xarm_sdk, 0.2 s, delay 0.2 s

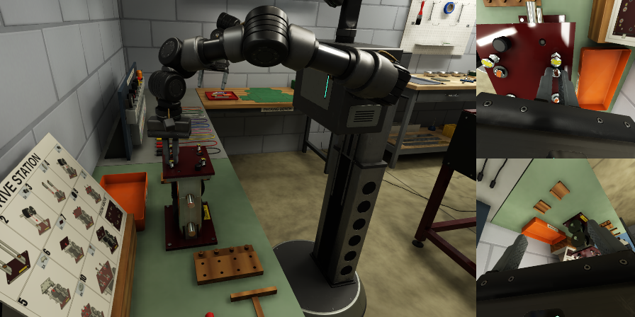R 454 -333 1122, 25 40 -88, -85 53 0, 100. L 653 175 1022, 0 0 -100, 97 -25 0, 12. Camera 667 950 1394, -24 -87 -43, -97 24 4
right.set_servo_cartesian([454.4, -333.4, 1122.2, 179.9, 28.2, -122.3])
right.set_gripper_position(770)
left.set_servo_cartesian([652.5, 175.3, 1021.7, 180.0, -0.1, 75.5])
left.set_gripper_position(90)

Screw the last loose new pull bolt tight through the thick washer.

right.set_servo_cartesian([454.4, -333.6, 1122.4, 179.9, 28.2, -122.4])
left.set_servo_cartesian([648.5, 178.6, 1021.6, 180.0, 0.0, 23.4])
left.set_gripper_position(45)
